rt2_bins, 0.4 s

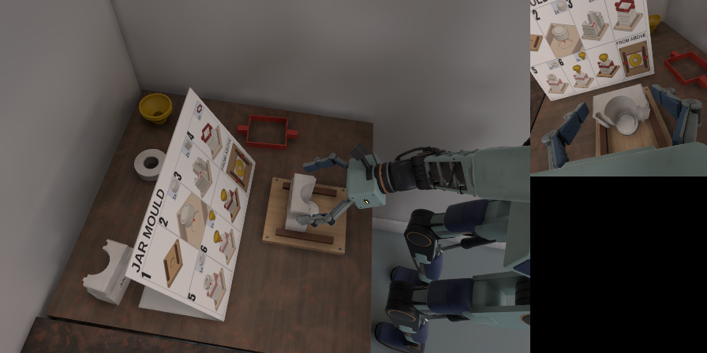R 515 142 113, 77 22 -60, 27 -96 -1, 129. Base. Camera 453 578 893, 18 -48 -86, -91 -41 4

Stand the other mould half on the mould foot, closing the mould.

0 140 127 181 125 141 108 17 128 128 128
